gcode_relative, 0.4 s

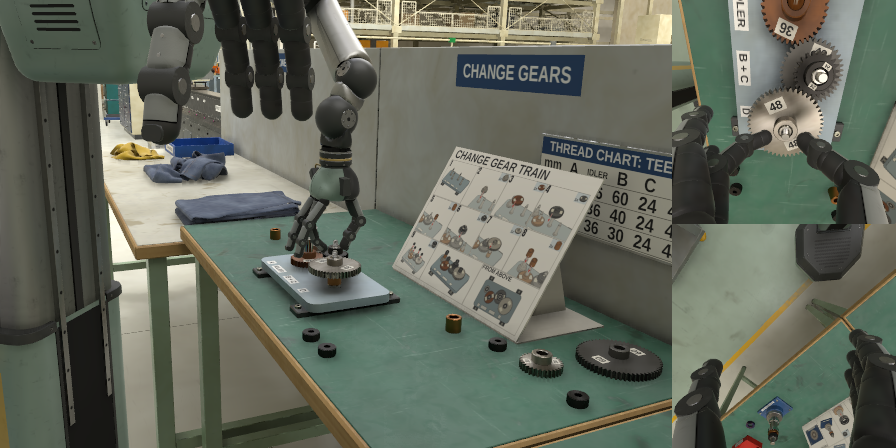R 376 -396 422, 0 0 -100, 0 100 0, 126, tips 0 -75 145, 23 74 147, 0 74 147, -23 74 147. L 223 360 113, -1 0 -100, 77 63 -1, 25, tips 0 22 144, 23 -78 145, 0 -20 146, -23 -77 145. Base. Camera 553 -763 450, -27 93 -25, 96 28 2

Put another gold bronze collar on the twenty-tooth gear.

T1 G91 G1 X0.0 Y-0.4 Z-0.1
T2 G91 G1 X-40.9 Y58.5 Z31.2 A0.0 B0.0 C0.0 S43.2
T2 M100 (thumb) 0.0 6.5 0.5
T2 M100 (index) 0.0 -18.3 -12.0
T2 M100 (middle) 0.0 -7.3 0.9
T2 M100 (ring) 0.0 -20.1 -12.3
